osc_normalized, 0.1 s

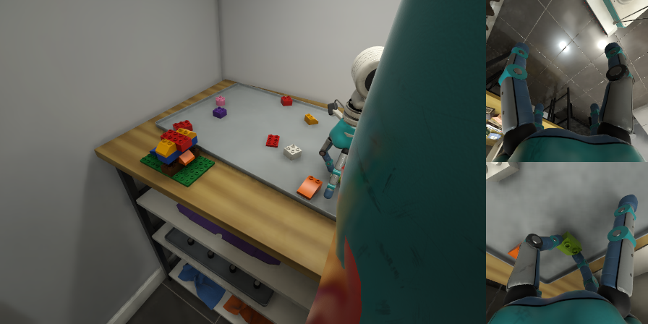R 143 -512 27, 0 0 -100, -100 2 0, 25, tips 0 -18 122, 87 0 116, 0 21 122, -90 0 114. L 99 518 185, 0 0 -100, 0 -100 0, 126, tips 0 73 123, 73 0 123, 0 -73 123, -73 0 123. Base. Head -58 40. Camera 120 -72 375, 41 -65 -64, -85 -53 0

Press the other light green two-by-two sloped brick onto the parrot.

[0.038, 0.010, 0.100, 0.001, -0.001, -0.042, 0.83, 0.000, 0.000, 0.000, -0.007, 0.000, 0.002, 0.000, 0.000, 0.000, 0.014, 0.000, 0.007, 0.000, 0.000, 0.000, 0.000, 0.000, 0.000, -1.00, 0.000, 0.000, 0.000, 0.000, 0.000, 0.000, 0.000, 0.000, 0.000, 0.000, 0.000, 0.000, 0.000, 0.000, 0.000, 0.000, 0.000]
